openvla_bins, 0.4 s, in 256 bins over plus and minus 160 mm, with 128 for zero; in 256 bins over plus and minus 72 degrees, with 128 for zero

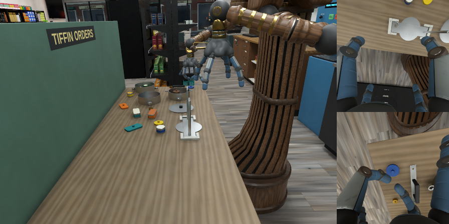R 185 -274 1870, 4 92 38, -84 24 -49, 18, tips 0 -19 162, 146 0 157, 0 19 162, -146 0 158. L 219 -143 1010, 5 92 38, -78 -20 59, 195, tips 0 110 179, 110 0 179, 0 -110 179, -110 0 179. Base. Camera 537, -5 -93 -38

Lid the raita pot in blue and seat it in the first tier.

129 162 142 128 128 128 31 128 128 128 128 128 128 128 128 128 128 128 128 128 128 128 128 128 128 255 128 128 128 128 128 128 128 128 128 128 128 128 128 128 128
